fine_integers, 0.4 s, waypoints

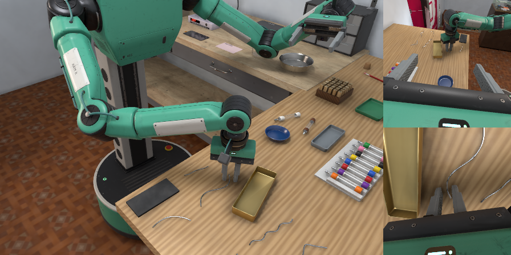R 708 -97 877, 0 0 -100, -75 -67 0, 19. L 639 271 1143, 22 -92 -33, -97 -20 -11, 110. Camera 1115 -547 1500, -63 49 -60, 61 79 0
70828,-9722,87727,-28645,12839,-28,1897,63922,27110,114312,15986,-14126,12420,11000

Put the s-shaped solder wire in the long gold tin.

70827,-9775,86911,-28639,12856,-27,1897,63903,27109,114333,15986,-14140,12425,11000
